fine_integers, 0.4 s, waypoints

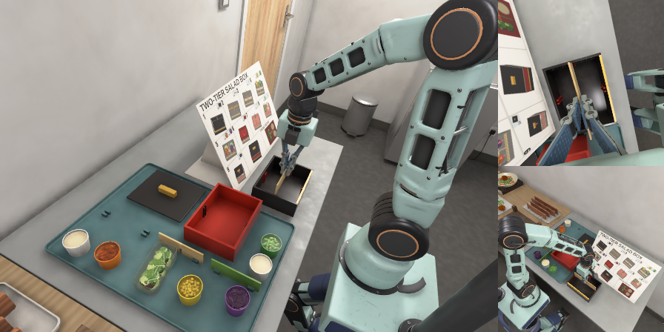R 312 -207 95, -1 -5 -100, -100 2 1, 3. Base. Camera 207 493 663, 24 -73 -64, -91 -40 12
31182,-20683,9535,21696,-22097,473,298,0,0,0

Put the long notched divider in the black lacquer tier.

31109,-20916,8302,22001,-22389,-162,26,0,-1,0
